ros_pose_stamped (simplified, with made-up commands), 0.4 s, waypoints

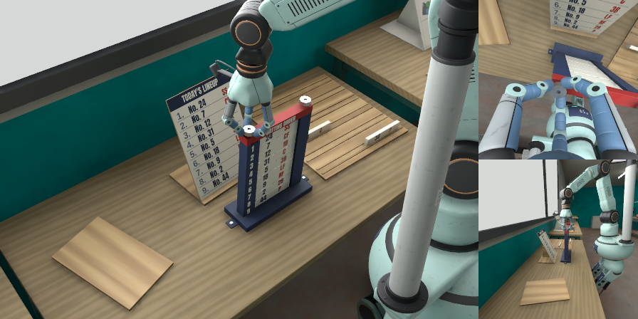R 348 215 289, -1 1 -100, -25 -97 0, 19, tips 0 -16 144, 16 4 145, -13 13 146. Base. Camera -317 796 1036, 55 -47 -69, -62 -78 3
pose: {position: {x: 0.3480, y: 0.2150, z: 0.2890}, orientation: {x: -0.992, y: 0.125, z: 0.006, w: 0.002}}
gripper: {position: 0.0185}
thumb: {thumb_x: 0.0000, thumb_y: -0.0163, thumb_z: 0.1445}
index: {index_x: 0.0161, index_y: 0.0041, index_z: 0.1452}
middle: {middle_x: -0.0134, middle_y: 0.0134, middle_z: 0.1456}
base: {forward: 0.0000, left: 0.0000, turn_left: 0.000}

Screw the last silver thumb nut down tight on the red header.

pose: {position: {x: 0.3480, y: 0.2151, z: 0.2890}, orientation: {x: -0.995, y: 0.104, z: 0.006, w: 0.002}}
gripper: {position: 0.0045}
thumb: {thumb_x: 0.0000, thumb_y: -0.0142, thumb_z: 0.1434}
index: {index_x: 0.0112, index_y: 0.0052, index_z: 0.1442}
middle: {middle_x: -0.0128, middle_y: 0.0094, middle_z: 0.1448}
base: {forward: -0.0001, left: 0.0000, turn_left: 0.000}
